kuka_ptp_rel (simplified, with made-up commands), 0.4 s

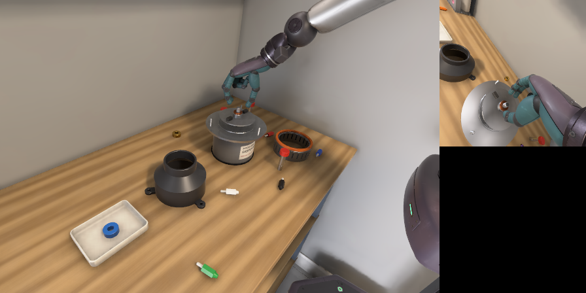R joints 36 32 33 100 3 17 -33, 605 -35 188, 3 0 -100, 95 30 3, 39, tips 15 20 125, 24 74 126, 6 74 125, -10 40 66, -21 39 60. Torso joints 709. Base. Camera 311 544 483, 42 -70 -58, -82 -56 8

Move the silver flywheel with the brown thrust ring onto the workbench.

PTP_REL {A1 -0.16, A2 1.70, A3 -0.32, A4 0.51, A5 -0.40, A6 -1.99, A7 -0.46}
GRIP(38.4)
